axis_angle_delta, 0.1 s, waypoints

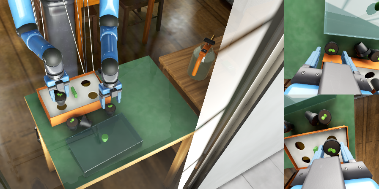R 450 -161 137, 12 1 -99, 8 -100 0, 54. L 535 52 93, 12 1 -99, 8 -100 0, 70. Base. Camera 1316 -313 1239, -52 36 -77, 43 89 12

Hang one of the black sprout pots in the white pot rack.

right position: 0.0 0.0 -3.6; rotation: 0.09 -1.00 0.03 0.4; gripper: 4.4
left position: 0.2 0.0 -2.3; rotation: -0.32 -0.90 0.29 0.3
base: 0.0 0.0 0.0
